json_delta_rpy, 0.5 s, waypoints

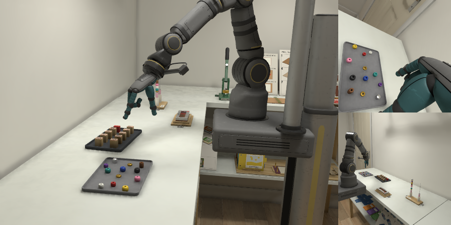R 377 324 943, 0 5 -100, 66 75 4, 60, tips 13 -11 103, 13 88 104, 5 37 63. Base. Camera 181 1262 1174, 12 -97 -23, -99 -13 3

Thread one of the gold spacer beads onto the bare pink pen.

{"arm": {"position": {"x": -10.4, "y": 0.1, "z": -22.5}, "rotation": {"roll": -2.6, "pitch": -0.1, "yaw": 2.5}, "grip": 0.75, "thumb": {"thumb_x": -0.1, "thumb_y": 0.2, "thumb_z": 0.1}, "index": {"index_x": 0.6, "index_y": 1.3, "index_z": -0.1}, "middle": {"middle_x": 0.0, "middle_y": 0.0, "middle_z": -0.1}}, "base": {"forward": 0.0, "left": -0.1, "turn_left": 0.0}}
